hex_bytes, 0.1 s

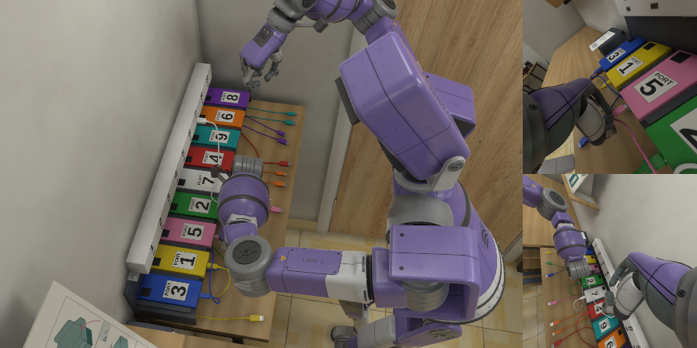R 3 815 832, 1 100 0, -81 1 -58, 4, tips 18 33 107, 18 61 108, 6 44 74, -10 40 66. L -81 1170 611, -4 100 5, 24 -4 97, 0, tips 17 -37 106, 19 -52 108, 6 -45 63, -10 -43 56. Base. Camera 2078, 0 82 58, 100 0 0

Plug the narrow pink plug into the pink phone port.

800800800800800800F4A8008008008008008008008008008008008008027F980E800800800FFF800800800800800800800800800800800800800800800
